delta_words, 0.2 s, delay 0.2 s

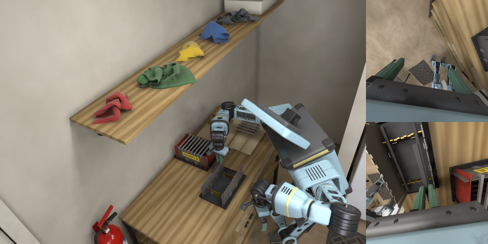R 58 1298 1216, 0 100 0, -82 0 57, 9. L 198 1189 734, 0 100 0, -11 0 99, 110. Base. Camera 2275, -8 62 78, 99 14 0

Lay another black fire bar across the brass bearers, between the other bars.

R right 9 down 52 near 81 tipaway 0 close 9 L down 1 tipaway 0 B500500500
